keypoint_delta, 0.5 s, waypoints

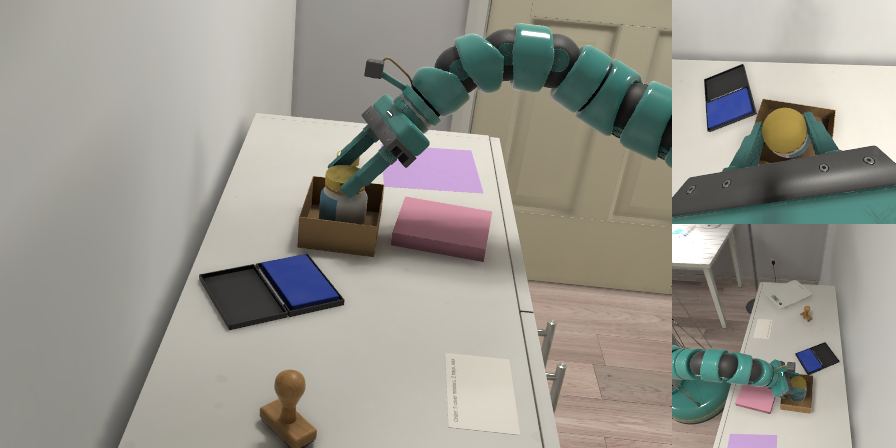R 51 556 1094, -68 71 -19, -27 0 96, 55. Camera 644, 4 50 87, 100 -7 0

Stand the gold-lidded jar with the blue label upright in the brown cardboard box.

R500503500508500474493500526
